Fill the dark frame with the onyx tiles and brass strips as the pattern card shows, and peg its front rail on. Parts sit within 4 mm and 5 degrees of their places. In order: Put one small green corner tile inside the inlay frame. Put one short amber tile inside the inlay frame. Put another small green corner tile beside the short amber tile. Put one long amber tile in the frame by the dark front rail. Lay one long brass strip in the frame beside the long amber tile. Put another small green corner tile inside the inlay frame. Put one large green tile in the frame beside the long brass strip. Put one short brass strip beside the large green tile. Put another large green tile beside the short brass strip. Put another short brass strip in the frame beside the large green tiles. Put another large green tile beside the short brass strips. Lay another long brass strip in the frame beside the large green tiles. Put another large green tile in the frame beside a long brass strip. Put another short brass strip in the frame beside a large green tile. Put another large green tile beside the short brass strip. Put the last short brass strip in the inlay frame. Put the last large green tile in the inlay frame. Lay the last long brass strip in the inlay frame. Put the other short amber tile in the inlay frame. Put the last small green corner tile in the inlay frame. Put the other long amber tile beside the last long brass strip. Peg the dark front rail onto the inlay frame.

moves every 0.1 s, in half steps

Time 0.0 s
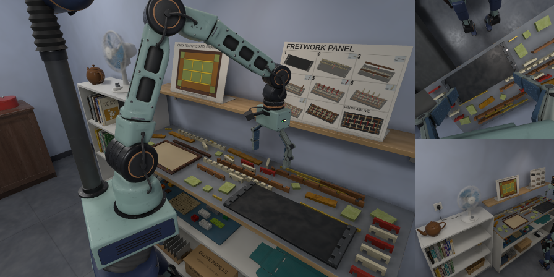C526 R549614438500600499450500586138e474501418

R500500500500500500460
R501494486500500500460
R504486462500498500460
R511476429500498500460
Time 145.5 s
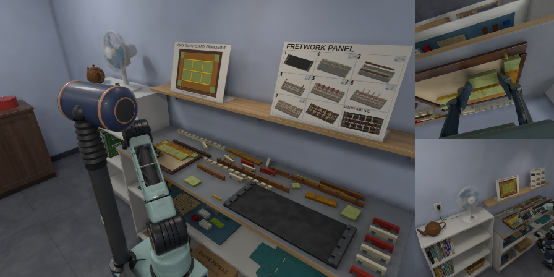C526 R419671563540582542427501568076e432593457

hold
R500492500
R500478500
R513464499
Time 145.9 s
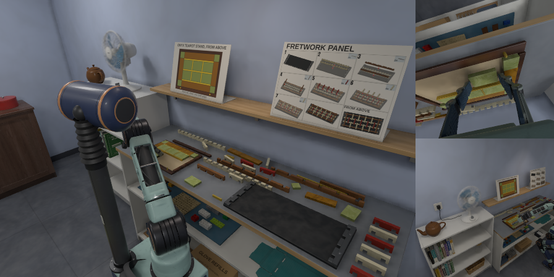C526 R419670563540581542427501568076e432593457

R542462495500498502500
R575466491500498502480
R604474489498496502500
R619484488496496501500
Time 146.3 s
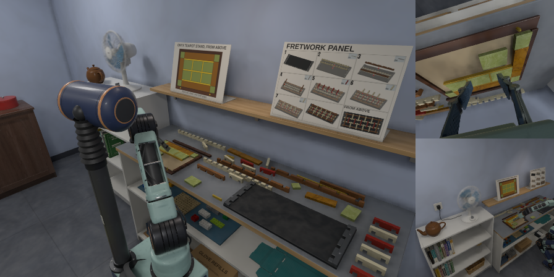C526 R434662561538582542426500567064e441585452

R626492486495496503500
R624496485495496503500
R624498485498496502500
R623500487498496502500
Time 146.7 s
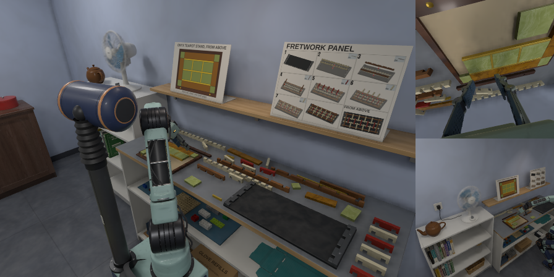C526 R462660558535584542423500564056e454577445

R623500487496496501500
R628500486496496501500
R628500486498496502500
R623500487498496502500
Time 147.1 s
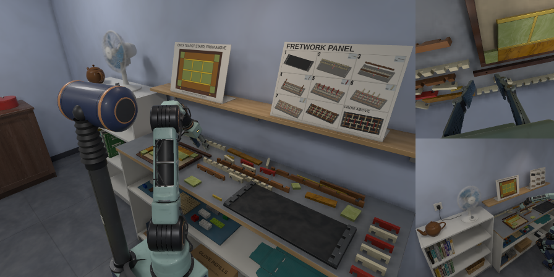C526 R490660555532585541421500562056e465575441

R624500485498496502500
R621504487498496502500
R604514489498496502500
R584522491498496502500
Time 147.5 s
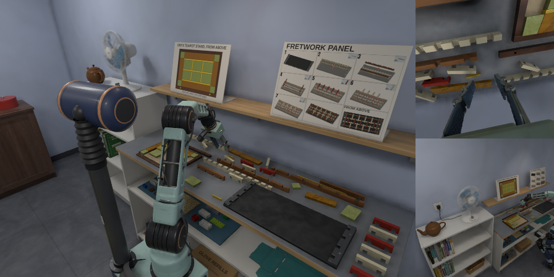C526 R515662552529587540419500559056e475576440

R559516494
R538510496
R516504499
hold
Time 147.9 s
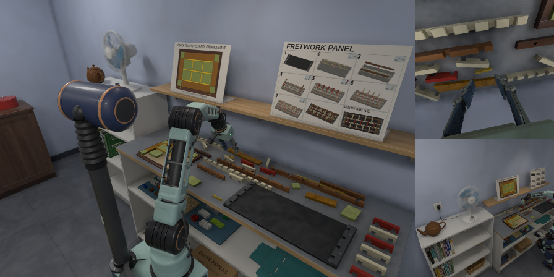C526 R524664551528587540419500558056e479577441

R498500500
R498500500500498500500
R500500500
hold
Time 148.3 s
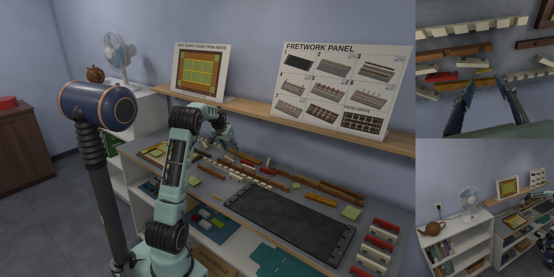C526 R524664551528587540418500557056e479577441

R498506500500502500500
R496520501500504500500
R495530503500504498500
R498532502
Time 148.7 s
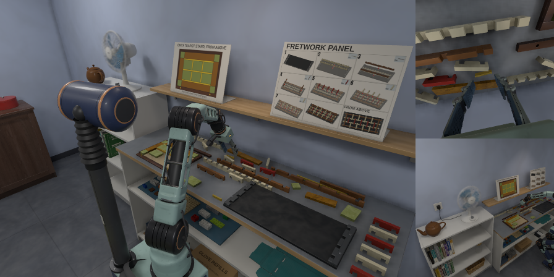C526 R524668551530587540419500559056e478578443

R500526500
R500516500
R500508500
hold
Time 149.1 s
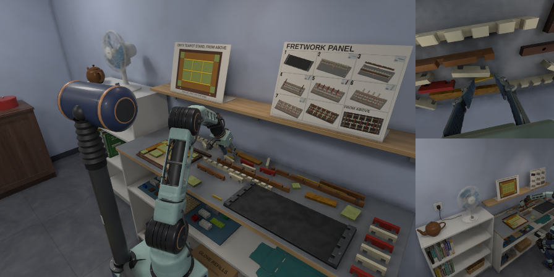C526 R524672551530587540420501559056e478578444

R500502500
R500500500500500502482
hold
R500500500500500500500
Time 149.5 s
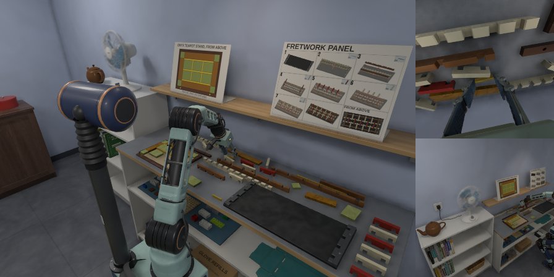C526 R524672551529587540420500559050e479578444

hold
hold
hold
hold
hold
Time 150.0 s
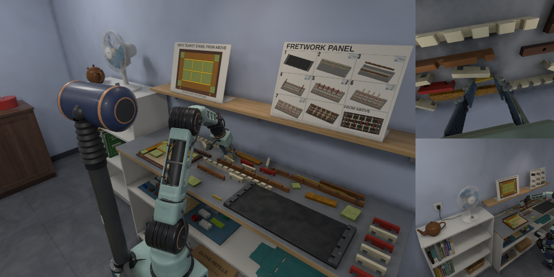C526 R524672551529587540420500559049e479578444

R500486500
R500472500
R500462500
R496460501500498500500
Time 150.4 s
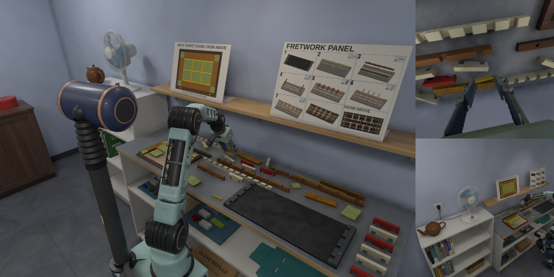C526 R523666551529587540419500559049e478577442

R475462501496490501500
R451464502492478500500
R426474501491468502500
R408486501489460504500
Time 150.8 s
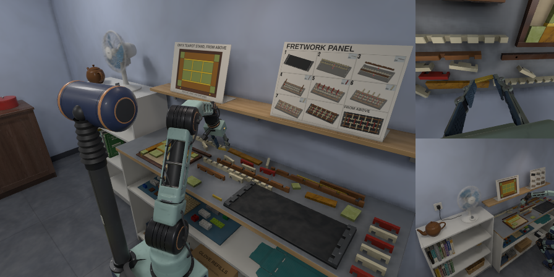C526 R513660551523589540412502547049e478576439

R401496504489456502500
R401498506491456502500
R399500503493456503500
R401500504495454503500
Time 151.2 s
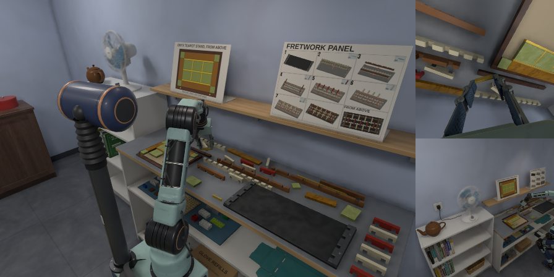C526 R489659552506592539401502510049e477575439

R402502502497454505500
R403500502497456505500
R401500504499454504500
R401500504501454504500
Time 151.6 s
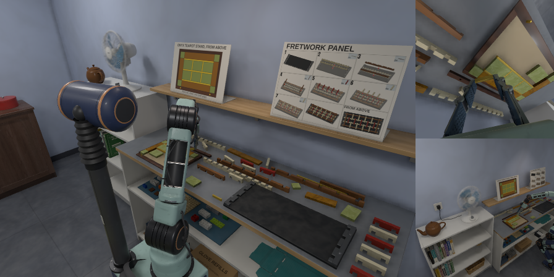C526 R470659553492592537402500480049e477576440

R403502502505456505500
R401502504507456506500
R403502504507456504500e511512517
R405508503507458506500
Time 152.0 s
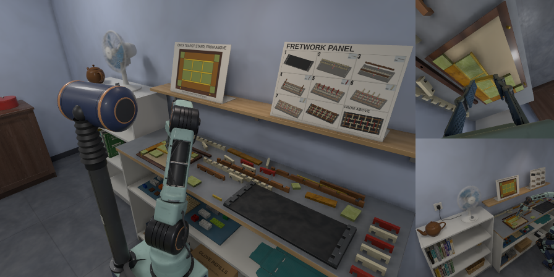C526 R445659554475590536417499445049e478578443

R416516503509462506500
R428522503509468506500
R447520501505478505500
R467514501504486503500
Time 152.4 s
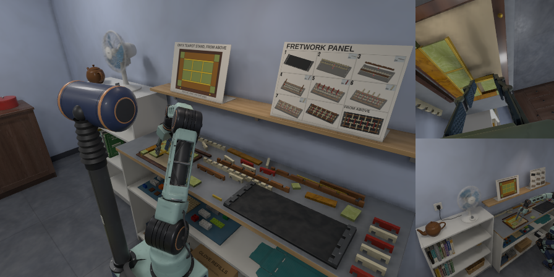C526 R431663555465587534430499429049e479581448

R484508501
R494504499502498502500
hold
R502498500
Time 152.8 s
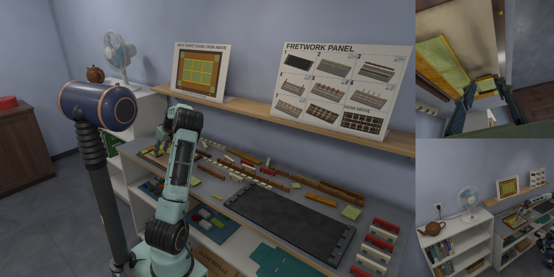C526 R430664555463586534432500427049e480582448

hold
hold
R500512500
R500524500500500498500
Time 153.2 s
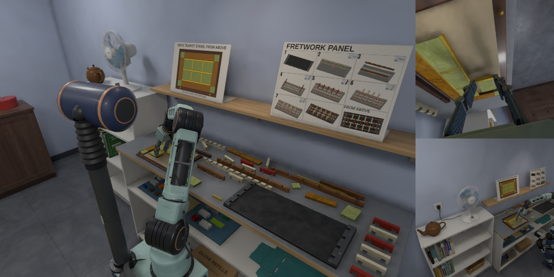C526 R430666555463586534432500427049e480582449

R500524500
R500516498
R500512498
R500508500
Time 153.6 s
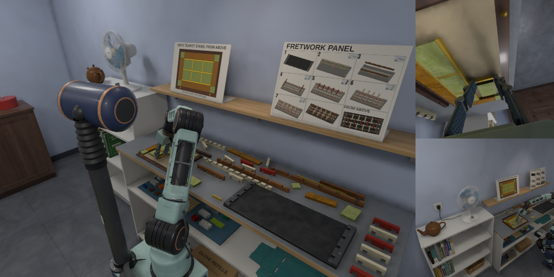C526 R430669555464587534432500427049e480582450

hold
hold
R500504500500500500510
R500504500500500500507
hold
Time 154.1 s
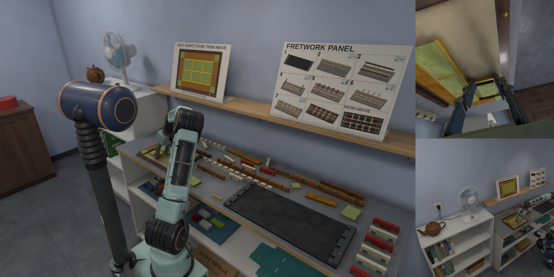C526 R430670555463587534432500427056e480583450

hold
R500490500
R500474500
R516464491498502500500
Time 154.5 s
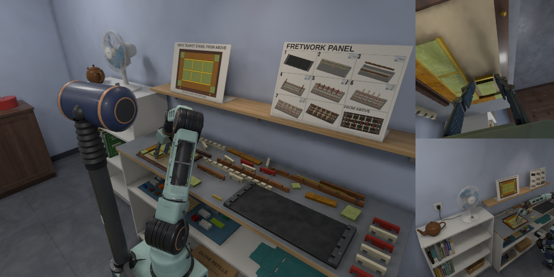C526 R430667555464587534432500427056e480582449

R542464476496508499500
R569470461495514497500
R590476449493520496500
R600484441490522498500
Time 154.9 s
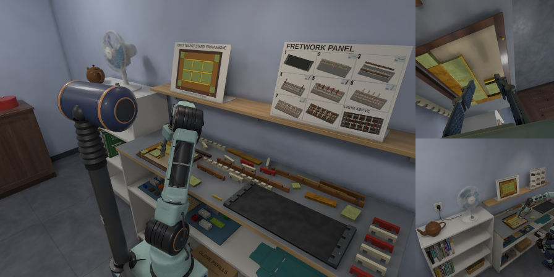C526 R441661548468588535426499433056e481576438

R603492440490522500500
R604498442490522498500
R602500442490522498500
R603500440490524498500
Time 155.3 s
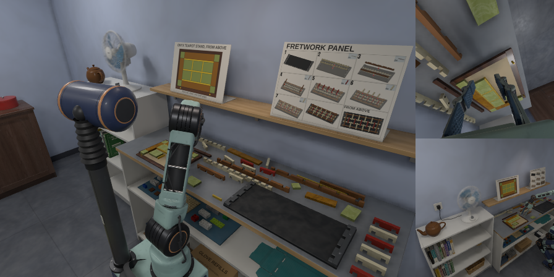C526 R467659533475591534414495449056e481570425

R602500442490524498500
R604500442490524498500
R605500440492524498500
R603500440492522498500
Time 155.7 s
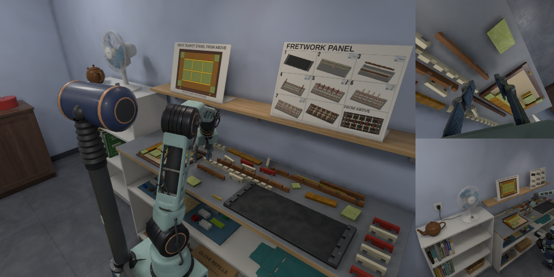C526 R487659522481593532407494463056e478567416

R604500442492524498500
R604500442492524498500
R604500444493524496500
R602500442493524496500
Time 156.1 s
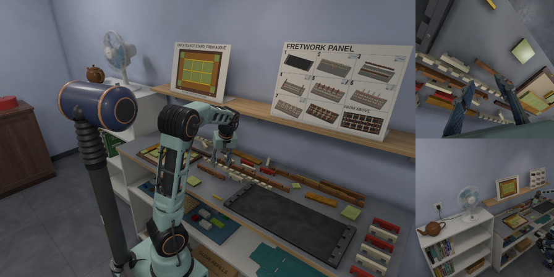C526 R512659507488595530402493483056e478567412

R602500442495524497500
R603500440497526495500
R601502437497526495500
R599502437499524496500
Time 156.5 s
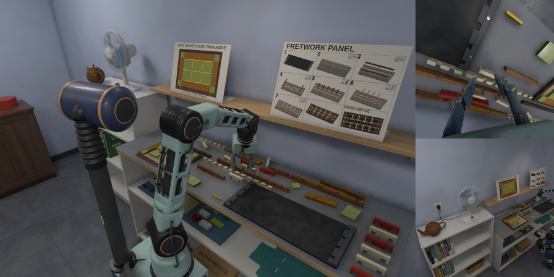C526 R535659493496596529400495503056e480567410

R603502436499526496500
R603500438499526496500
R600500441499524496500
R601500439501524496500
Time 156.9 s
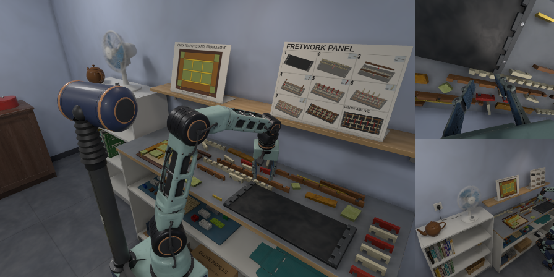C526 R557659479504596529402497522056e485568408

R599500439501526496500
R603500440501526496500
R603502440501524496500e547516489
R601502439501524496500
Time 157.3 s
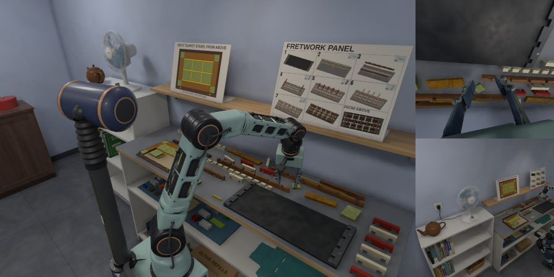C526 R580659465511595528408499539056e495571407

R603500440503526496500
R603498440503526495500
R601498439503526495500
R603498438505526495500
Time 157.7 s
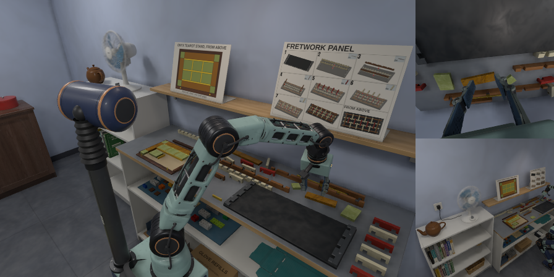C526 R602659451519594527418500557056e506576405

R603502440505524495500
R595506444505522495500
R584512452503520495500
R565516461503516495500
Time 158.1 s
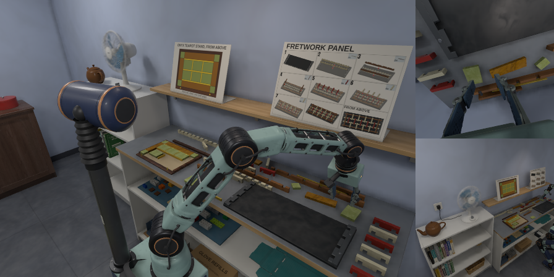C526 R623661438525593526428500570056e518584403

R547518473503510496500
R530514484503506496500
hold
hold
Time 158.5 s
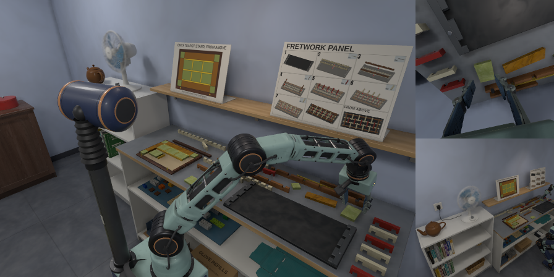C526 R630664434528592527432499573056e523588402

hold
hold
R499516506498502500500
R498532512
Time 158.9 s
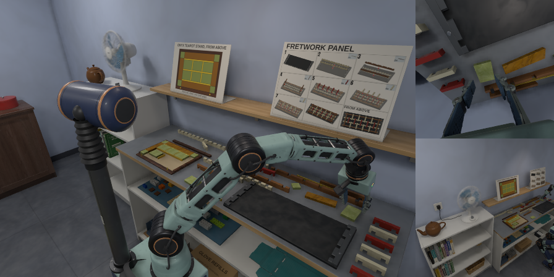C526 R630665434529592526433500574056e523588402

R498536510500502500500
R498528500
R498520498
R500512500
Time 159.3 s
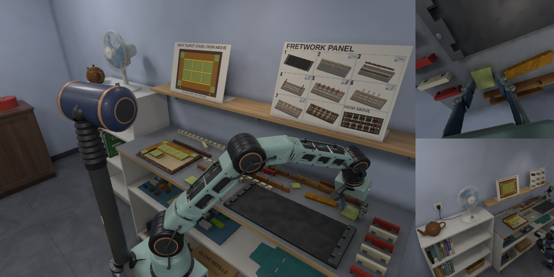C526 R629672436529592526433500574056e523588403

hold
hold
R500500500500500500482
hold
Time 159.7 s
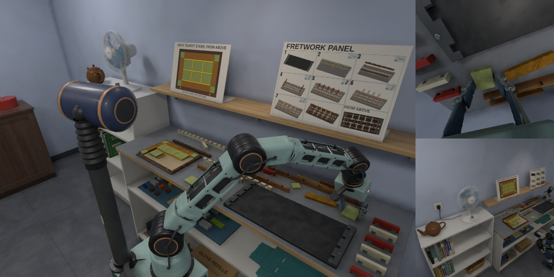C526 R629672436529592526433500574055e523588403

hold
hold
hold
hold
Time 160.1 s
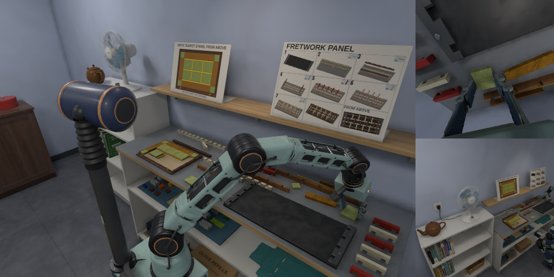C526 R629672436529592526433500574049e523588403

R500476500
R495454503500498500500
R472450517498492502500
R444462533498486502500
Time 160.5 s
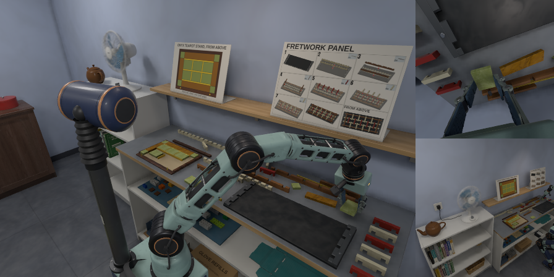C526 R627665437528592526431500573049e521586403

R420466549498482502500
R404466558495478503500
R397478560493476505500
R395490562495474505500
